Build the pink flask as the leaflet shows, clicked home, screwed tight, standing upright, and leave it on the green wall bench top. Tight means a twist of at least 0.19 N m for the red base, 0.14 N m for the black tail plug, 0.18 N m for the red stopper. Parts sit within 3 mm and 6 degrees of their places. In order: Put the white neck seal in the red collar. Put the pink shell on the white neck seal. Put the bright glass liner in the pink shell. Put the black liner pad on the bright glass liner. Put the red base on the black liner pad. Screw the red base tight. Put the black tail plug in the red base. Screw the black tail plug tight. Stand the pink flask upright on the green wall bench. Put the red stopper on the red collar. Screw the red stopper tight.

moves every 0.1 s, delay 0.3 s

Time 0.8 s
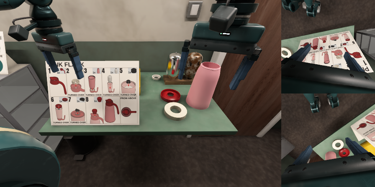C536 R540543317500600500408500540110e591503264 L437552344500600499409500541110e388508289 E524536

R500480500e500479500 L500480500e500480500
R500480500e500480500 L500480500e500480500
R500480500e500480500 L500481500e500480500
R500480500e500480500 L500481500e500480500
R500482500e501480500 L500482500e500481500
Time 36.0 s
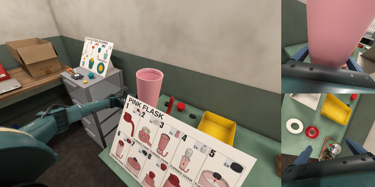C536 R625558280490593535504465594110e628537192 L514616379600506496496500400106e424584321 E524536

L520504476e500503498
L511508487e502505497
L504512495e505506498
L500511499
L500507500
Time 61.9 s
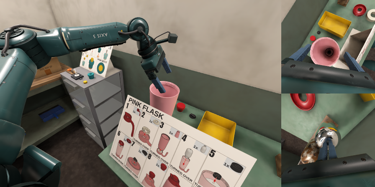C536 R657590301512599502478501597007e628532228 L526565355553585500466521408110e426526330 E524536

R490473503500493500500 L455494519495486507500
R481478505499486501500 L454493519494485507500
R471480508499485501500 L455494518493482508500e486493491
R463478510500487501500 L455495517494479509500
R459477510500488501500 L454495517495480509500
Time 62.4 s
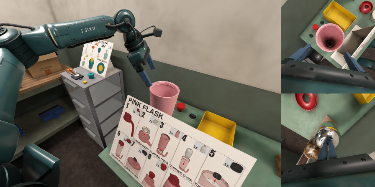C536 R655578302512599503473501596007e628529228 L509562362544590503483511402110e419525327 E524536

R458478510500490501500 L454496517496483508500
R459479511500491500500e494487508 L454498518497485507500
R459479511500492500500e492485510 L457499516498486506500
R459479510500493501500 L467499512499490505500
R458479510500493501500 L479499508499494503500
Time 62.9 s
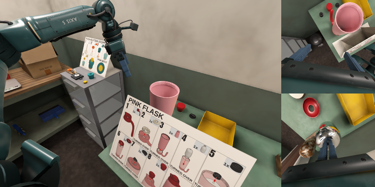C536 R635567307509599504450501587007e626524230 L484559373528596506518501402110e412523323 E524536

R459479510500492500500 L490499504499497501500
R460479511500492500500 L497500501500499501500
R459478510500492501500
R460478510500492501500e485485516
R463479510500492500500e484485516
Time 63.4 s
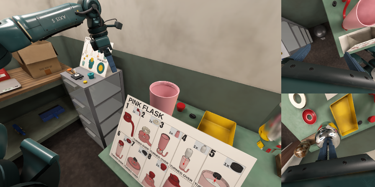C536 R612556312508600505437501578007e621517237 L469559379520598507534499406110e408523321 E524536

R468482508500492500500e485487514
R476486506500494500500
R484489504501496500500
R492494502
R498498501500499500500
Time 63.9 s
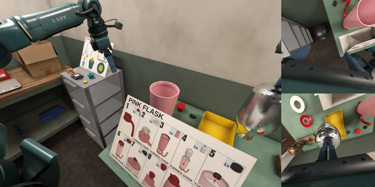C536 R591545318506600506426501567007e613509246 L469559379520598507534500406110e409523321 E524536

R500499500
hold
hold
B501503498
B502507494
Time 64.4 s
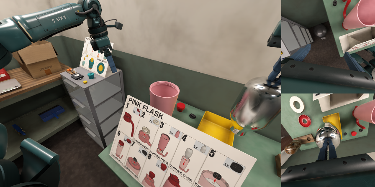C536 R587542319506600507423501564007e611508248 L469559379520598507534500406110e408523321 E524536

B503512489
B504518485
B505522482
B506526479
B507529476
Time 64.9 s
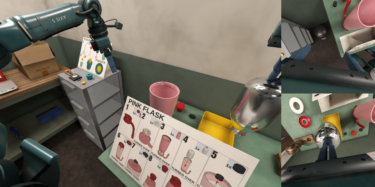C536 R587542319506600507423500564007e611508248 L469559379520598507534500406110e408523320 E524536

B508532473
B509533472
B509535471
B509535471
B509535471
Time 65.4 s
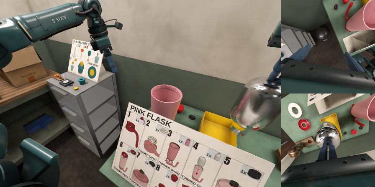C536 R587542319506600507423500564007e612508248 L469559379520598507534500406110e409523319 E524536

B509534472
B509532473
B508529475
B507527477
B505523480
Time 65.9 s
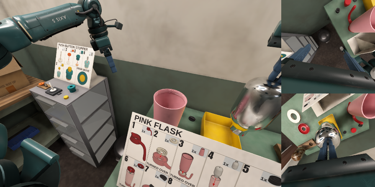C536 R587542319506600507423501564007e612508248 L469559379520598507534500406110e409523319 E524536

B504519484
B503514488
B502509493
B501504497
hold
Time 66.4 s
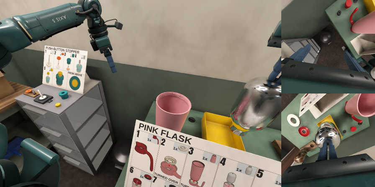C537 R587542319506600507423501564007e611508248 L469559379520598507534500406110e409523320 E524536

hold
R494495501500498500500
R487491503500496500500
R479485506500494500500
R473480508500491500500
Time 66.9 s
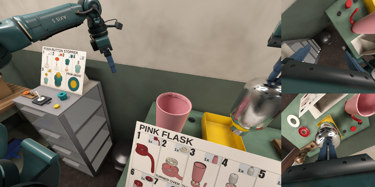C536 R586542319506600507423501564007e610508248 L469559379520598507534500406110e408523321 E524536

R469476509501487500500
R467473509501485500500
R466471510501483500500e471483512
R466472510501481500500e468480510
R464475511501479500500e468486512
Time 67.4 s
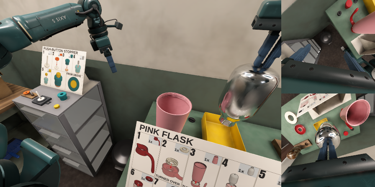C536 R573532323505600508413500549007e603504254 L469559379520598507534500406110e408523321 E524536

R462479512501479500500e468492515
R459486513502480500500e467496516
R458491513502480500500e467498516
R460495512501481500500e469500514
R465499511501484500500e472502512
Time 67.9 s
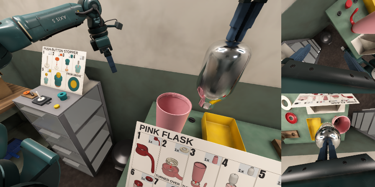C536 R555520329501600510401500517007e586496262 L469559379520598507534500406110e408523321 E524536

R475501508501489500500e480503508
R485501505501493500500e488502504
R493500502
hold
hold
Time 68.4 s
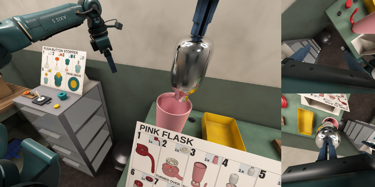C537 R534518335498599512401500484007e570497270 L469559379520598507534500406110e409523321 E524536

hold
R495501501
R490505502
R491514502
R496524501
R500533500
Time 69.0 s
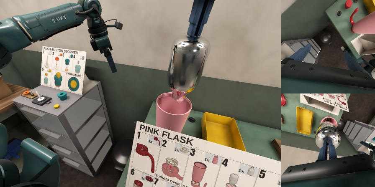C536 R532519336497599512402500482007e568497270 L469559379520598507534500406110e408523321 E524536

R501539500
R500541500
R499542499
R500542499e513513503
R500542499e511513503
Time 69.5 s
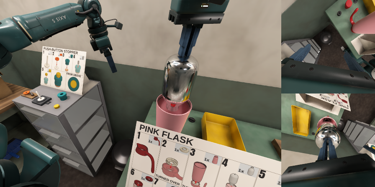C536 R530532336497599513402500482007e575502272 L469559379520598507534500406110e408523321 E524536

R500541500e509515505
R500541500e508516505
R500541499
R500538499
R500530499
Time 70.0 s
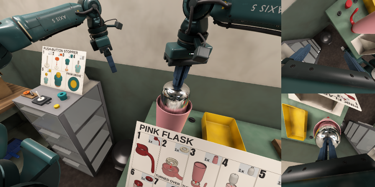C536 R530558337497599513402499482007e582510275 L469559379520598507534500406110e408523321 E524536

R500522499
R500516500
R500513500
R500507499
hold
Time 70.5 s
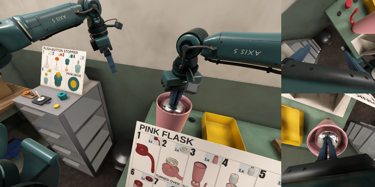C536 R530577336497599512402499483007e585519277 L469559379520598507534500406110e408523321 E524536

hold
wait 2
R500500500
R500502500
R500504500
R499505500500499500500
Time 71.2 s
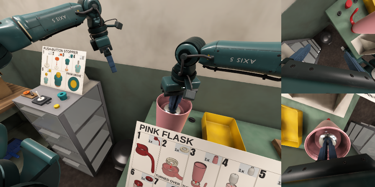C536 R530581336497599512402499482007e586521278 L469559379520598507534500406110e408523321 E524536

R500499500500500500500
R500499500
hold
hold
hold
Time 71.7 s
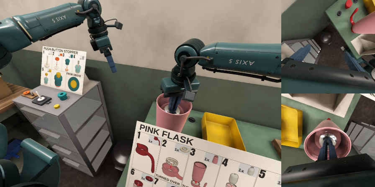C536 R530582336498599513402500482007e586521278 L469559379520598507534500406110e409523321 E524536

hold
R499500500500500500518
hold
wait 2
L501500500500500500460
R500493500 L506506501500500500460
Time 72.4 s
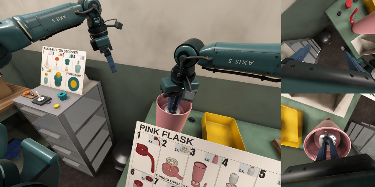C536 R530582336498599513402500483017e585521278 L469559379520598507534500406110e409523321 E524536

R500484500 L514513502500500500460
R501477500 L525523504500499500460
R501473499 L534532505500499500460
R502475499500501500500 L538537506501499499500
R506483497499503500537 L539538506501499499500
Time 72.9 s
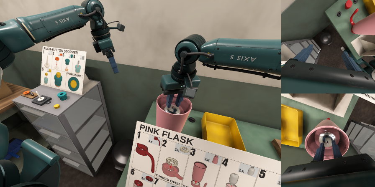C536 R530579337498599513402500483025e585519278 L472562379520598507534500406092e410524322 E524536

R518493491499510501500 L538538506500499499500
R532501484498518502500 L538539506501498499500
R542507479498522502500e534497477 L539539506e531511512
R545509478498524502500e535498474 L538538506501498499500e534512511
R546510477497525502500e534501472 L538538506
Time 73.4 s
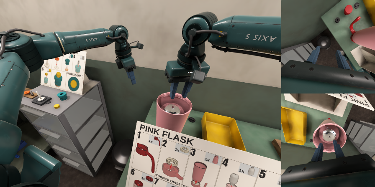C536 R532568335498599512401500487033e588515274 L490579381520598508536500407052e423529330 E524536

R546511477497525502500e532503471 L538539507501498499500
R545512477497524502500e530505470 L538539507501498499500
R545513477497524502500e527506469 L537538508501498499500
R545515478498523501500 L537539508501498498500
R545516478498521500500 L535539507501498498500
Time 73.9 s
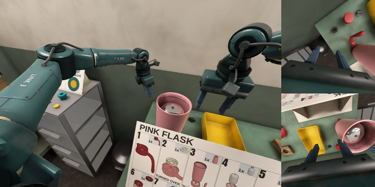C536 R558573322499600509407496536062e607515259 L514603385521597509539500408052e443537335 E524536

R544519478498520500500 L528532506501498499500
R543521478498519501500 L520522505
R542523479498517501500e515512472 L510512503
R541525480498515500500 L503504501
R539526481498513500500
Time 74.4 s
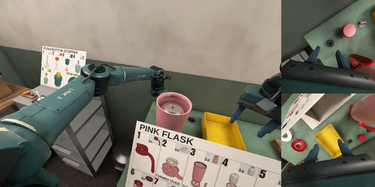C536 R583582310499600506430495572062e621520241 L533624388523597510542499409052e466552334 E524536

R539529481499512500500
R538531482499511499500
R537532482499509499500
R537532483499508500500e505513481
R538532482499509500500e503510485
